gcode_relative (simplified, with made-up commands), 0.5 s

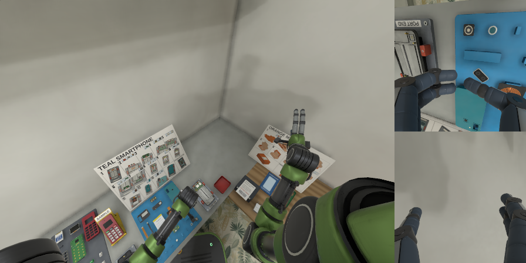R 501 -539 1274, 87 -46 20, -3 34 94, 126, tips 0 -75 146, 12 74 147, -12 74 147. L 322 13 808, 20 -21 -96, -48 83 -29, 10, tips 0 14 130, 12 -13 130, -12 -13 131. Base. Camera 111 -12 1707, 67 -9 -73, -13 -99 0

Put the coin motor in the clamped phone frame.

T2 G91 G1 X-73.1 Y40.1 Z-4.3 A12.5 B7.8 C-37.8 S10.0
